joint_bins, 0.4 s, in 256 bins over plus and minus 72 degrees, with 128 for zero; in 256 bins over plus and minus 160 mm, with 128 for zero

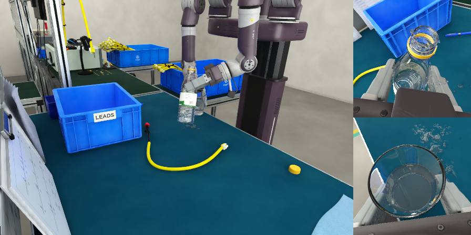R joints -15 57 75 51 130 49 -4, 359 26 42, 27 68 -68, 93 -37 0, 79. L joints 13 54 45 91 -42 -70 -33, 490 140 172, 75 -48 -46, -65 -65 -38, 57. Torso joints 872. Camera 1021 817 425, -53 -75 -40, -83 56 3

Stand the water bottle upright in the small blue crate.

129 131 127 126 127 128 128 186 128 128 128 128 128 128 128 121 128
